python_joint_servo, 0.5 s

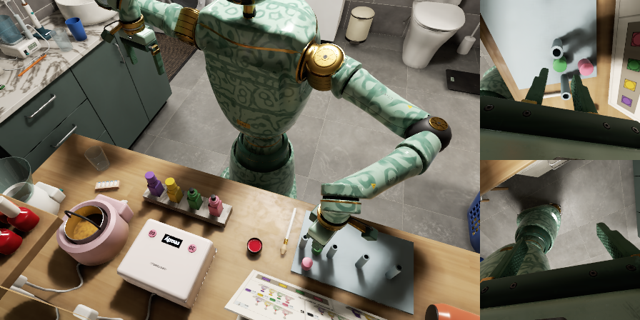R joints 148 74 -98 141 -99 129 -156, 289 -281 284, 0 0 -100, 0 -100 0, 110. L joints 75 77 -66 107 119 -110 -38, 450 430 90, 0 1 -100, 98 -21 0, 37. Torso joints 252. Base. Camera 792 431 805, -50 -36 -79, -54 84 -4
right.servo_j([2.584, 1.290, -1.707, 2.453, -1.733, 2.257, -2.730])
right.gripper.move(0.110)
left.servo_j([1.312, 1.348, -1.145, 1.865, 2.082, -1.918, -0.664])
left.gripper.move(0.037)
torso.move(0.252)
base.move(0.000, 0.000, 0.000)

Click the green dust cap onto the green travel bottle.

left.servo_j([1.184, 1.321, -1.169, 1.827, 1.918, -1.732, -0.757])
